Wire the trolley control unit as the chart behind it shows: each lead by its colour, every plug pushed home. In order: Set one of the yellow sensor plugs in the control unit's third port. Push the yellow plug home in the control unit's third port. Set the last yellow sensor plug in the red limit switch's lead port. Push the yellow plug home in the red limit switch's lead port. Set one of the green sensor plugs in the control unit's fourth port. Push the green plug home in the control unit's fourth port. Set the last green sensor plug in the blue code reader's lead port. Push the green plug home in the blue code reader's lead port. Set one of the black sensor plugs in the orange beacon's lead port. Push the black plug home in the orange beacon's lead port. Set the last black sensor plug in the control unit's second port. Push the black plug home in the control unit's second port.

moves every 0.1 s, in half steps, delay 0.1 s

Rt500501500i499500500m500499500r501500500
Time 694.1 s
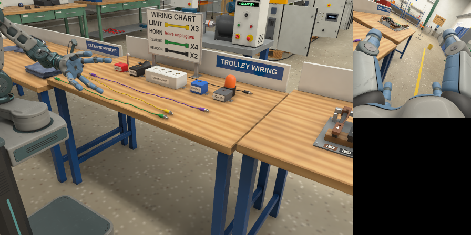C528 R418597524589512457455532417160t500407658i593500658m500593658r407500658e319544540

Rt500512501i497500500m500497500r503500500
Rt500522504i476500507m500476507r524500507
Rt500524503i476500506m500476506r524500506
Rt500524500i475500505m500475505r525500505
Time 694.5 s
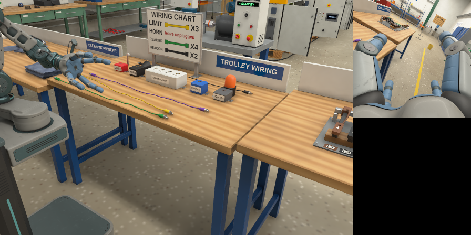C528 R418597524589512457455532417139t500423660i581500661m500581661r419500661e319544540

Rt500519497i475500502m500475502r525500502
Rt500514497i475500501m500475501r525500501
Ri475500499m500475499r525500499
Rt500503499i476500497m500476497r524500497
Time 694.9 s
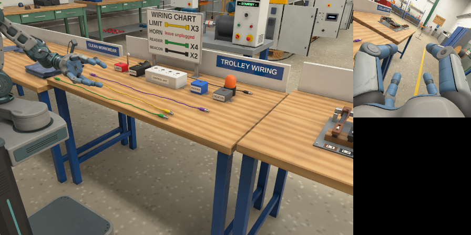C528 R418597524589512457455532417085t500447658i551500665m500551665r449500665e319544540

Ri476500495m500476495r524500495
Ri478500495m500477494r522500495
Ri482500495m500477492r518500495
Ri489500497m500478490r511500497
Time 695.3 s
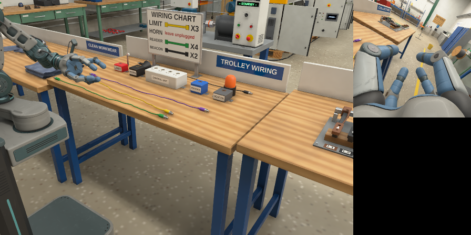C528 R418597524589512457455532417055t500448657i524500660m500523659r476500660e319544540

Rm500479489
R500494500m500480487
R500480500m500481486e499482499
R500464500m500483485e500464500
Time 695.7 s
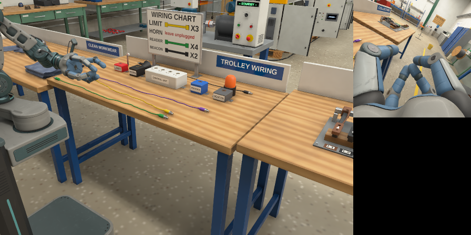C528 R418596524589512457455532417030t500448657i516500658m500498646r484500658e319544540

R501452499m500484484e499454499
R500450500m500488486e496454496
R500454500m500492488e499456499
R500466500m500496490e506458505
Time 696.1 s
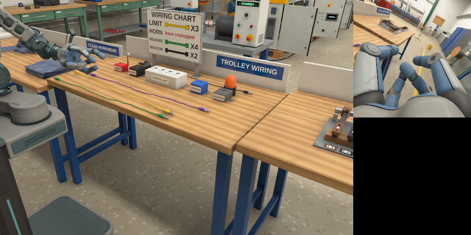C528 R418586524589512457455532417012t500448657i516500658m500480629r484500658e318535539

R500482500m500498492e510472510
Rm500498492
Rm500499492
Rm500499492
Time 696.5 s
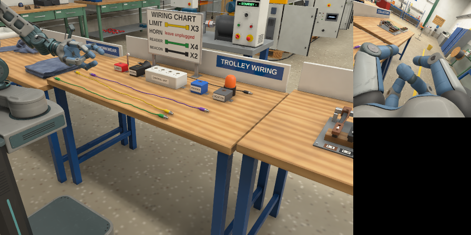C528 R418583524589512457455532417009t500448657i516500658m500476618r484500658e319529540

Rm500499492
Rt500506500m500500492
Rt500520502m500500492
Rt500517504m500500492
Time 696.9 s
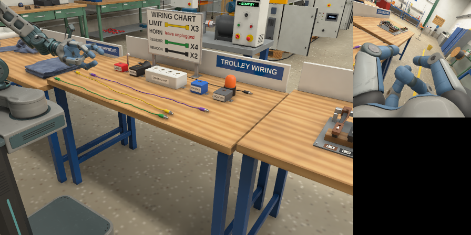C528 R418583524589512457455532417004t500452658i516500658m500475608r484500658e319530540

Rt500527496m500501492
Rt500536484m500501494
Rt500536480m500501496
Rt500529481
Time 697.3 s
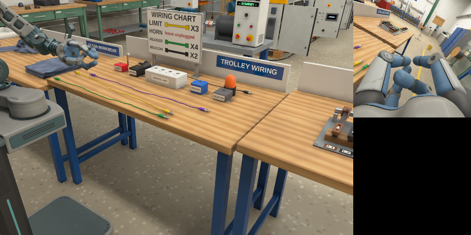C528 R418583524589512457455532417000t500491650i516500658m500476599r484500658e319530540

Rt500523483
Rt500520484
Rt500517485
hold
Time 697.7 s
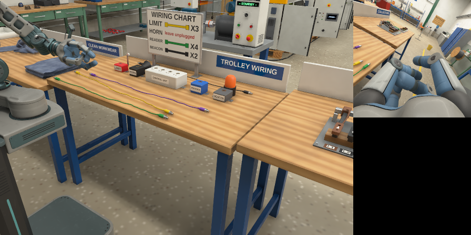C528 R418583524589512457455532417000t500517632i516500658m500479598r484500658e319530540

hold
Ri502500500r498500500
hold
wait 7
R515512511497500503500
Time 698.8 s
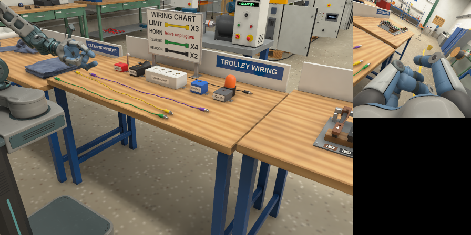C528 R418583524589512457455532417000t500521629i518500658m500481596r482500658e319530540

R529524524489498509500e536512528
R538530535470496521500e539514531
R537528534453494533500
R535524533443492540500
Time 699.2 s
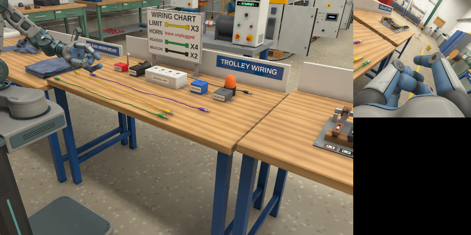C528 R423587528589514456454520413000t500521629i518500658m500481596r482500658e325531545

R532522530441488543500
R529522527441486546500
R529520527441486546500
R531522529441484546500
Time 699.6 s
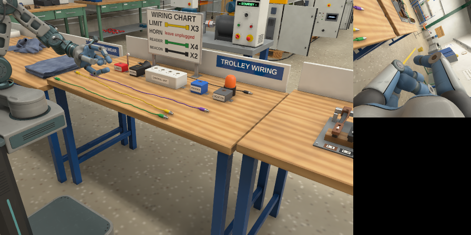C528 R430592535586523455463469413000t500521629i518500658m500481596r482500658e330533551

R531522529442482545500
R529522527444480546500
R531524529444478546500
R534524528445476544500
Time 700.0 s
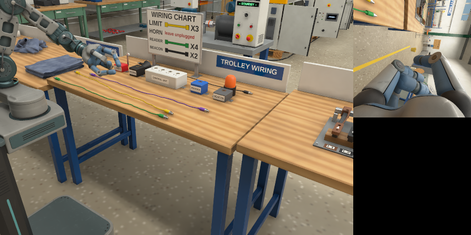C528 R436597541583531454490426433000t500521629i518500658m500481596r482500658e336534557

R532526527445476544500
R532526527446474546500
R532528527446472546500
R532528527446472546500
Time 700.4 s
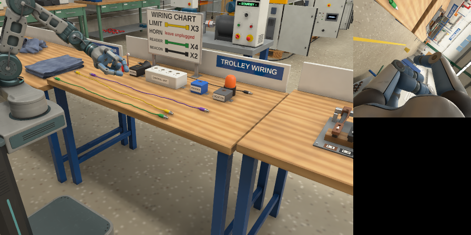C528 R443603547579539454527409469000t500521629i518500658m500481596r482500658e343535562

R532528527446470546500
R531528526449468546500
R529528524452466546500e533512517
R531528523452466546500e533512517
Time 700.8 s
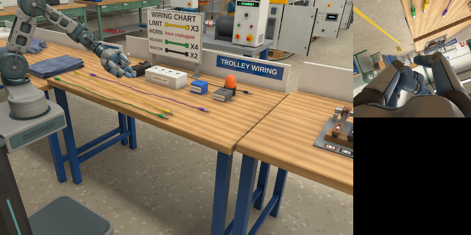C528 R450609553575547453559420513000t500521629i518500658m500481596r482500658e351537568

R531530523452464546500e537512518
R531530523452462546500e539514520
R529532522453460544500
R528530520456458544500
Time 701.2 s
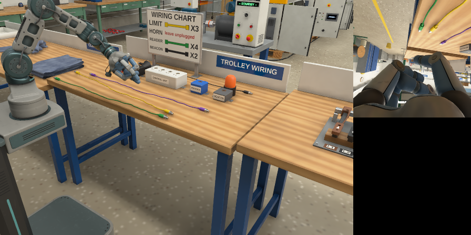C528 R456615558570555454571455554000t500521629i518500658m500481596r482500658e359540572

R528530520456458544500
R528528517456456544500
R528528517456456544500
R526528516459454544500
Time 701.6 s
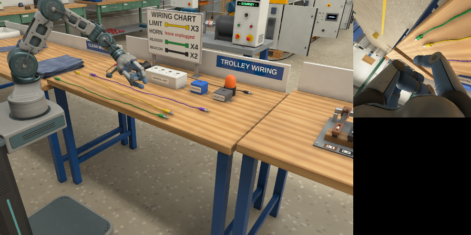C528 R462622562564562456557499582000t500521629i518500658m500481596r482500658e367542576

R526530516462452544500
R525530515463450542500
R523528513463450542500
R522528512465448541500
